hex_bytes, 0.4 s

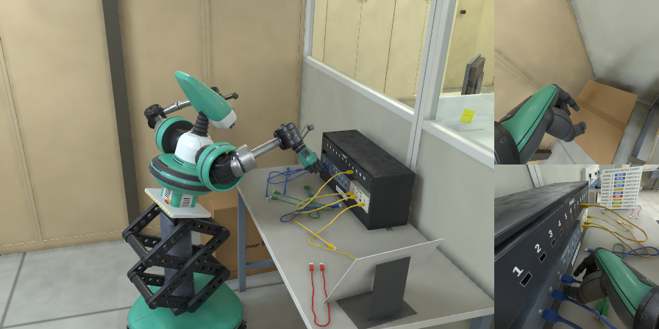R 360 917 1984, 62 77 15, 21 1 -98, 13, tips 24 26 125, 15 65 125, 7 43 74, -10 40 66, -22 39 60. L -80 815 2336, 21 98 -6, -27 0 -96, 14, tips 15 -27 124, 15 -68 126, 6 -43 74, -10 -40 66, -21 -39 59. Base. Camera 1776, 0 41 91, 100 0 0

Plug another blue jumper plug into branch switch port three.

7EA8087F58158137C5DCF7AA84D7F38037DF803800800800800800800800800800800800800800800800DB0800800800800800800800800800800800800800800800800800800
